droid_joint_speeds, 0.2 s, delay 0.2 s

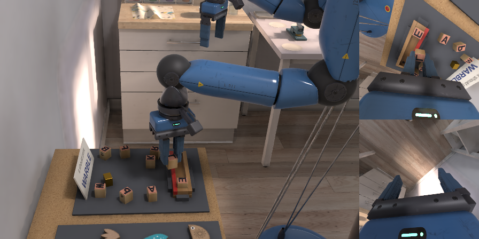R joints -9 16 97 0 -113 9, 514 -143 201, 0 0 -100, 0 100 0, 94. L joints 23 -7 102 0 -94 -60, 365 337 75, 0 0 -100, 60 80 0, 23. Torso joints 817. Base. Camera -35 998 651, 43 -74 -52, -85 -52 4

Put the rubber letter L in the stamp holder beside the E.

[0.00, 0.00, -0.01, 0.00, 0.00, 0.00, 0.00, 0.03, -0.06, 0.03, -0.01, 0.00, -0.33, 1.00, 0.000, 0.000, 0.000, 0.00]
